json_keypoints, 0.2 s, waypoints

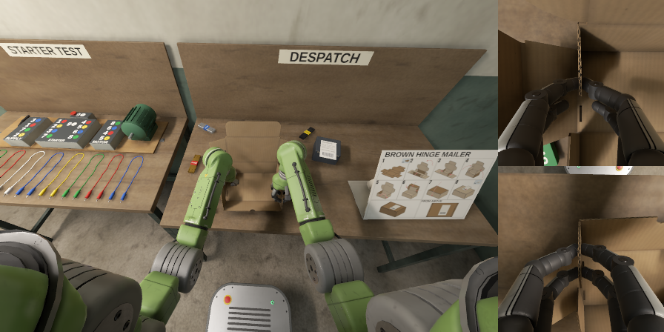R 482 -111 870, -5 0 -100, -3 100 0, 0, tips 18 -7 146, 18 5 146, -18 5 146, -18 -7 145. L 562 125 850, 33 1 -95, 3 -100 0, 0, tips 19 4 145, 18 -7 146, -18 -25 147, -18 24 147. Base. Camera 105 3 1559, 61 3 -79, 5 -100 0
{"right": {"points": [487.1, -110.7, 989.5, 481.9, -120.7, 869.7, 481.3, -100.7, 869.7], "thumb": [18.4, -7.0, 145.7], "index": [18.4, 4.9, 146.0], "middle": [-18.4, 4.8, 145.6], "ring": [-18.4, -7.0, 145.4]}, "left": {"points": [522.9, 124.3, 963.5, 562.2, 115.2, 850.0, 561.7, 135.2, 850.0], "thumb": [19.2, 4.2, 145.1], "index": [18.4, -7.4, 145.6], "middle": [-18.4, -24.8, 147.3], "ring": [-18.4, 24.4, 146.8]}, "base": [0.0, 0.0, 0.000]}

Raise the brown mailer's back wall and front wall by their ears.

{"right": {"points": [514.5, -110.1, 988.1, 491.7, -120.9, 870.4, 491.3, -100.9, 870.3], "thumb": [18.4, 24.4, 123.5], "index": [18.4, -37.1, 111.0], "middle": [-18.4, -37.5, 109.7], "ring": [-18.4, 34.9, 111.8]}, "left": {"points": [525.0, 124.4, 955.9, 561.6, 115.2, 841.5, 561.1, 135.2, 841.5], "thumb": [18.5, -26.2, 123.5], "index": [18.4, 35.7, 111.0], "middle": [-18.4, -25.5, 146.8], "ring": [-18.4, 24.5, 146.3]}}
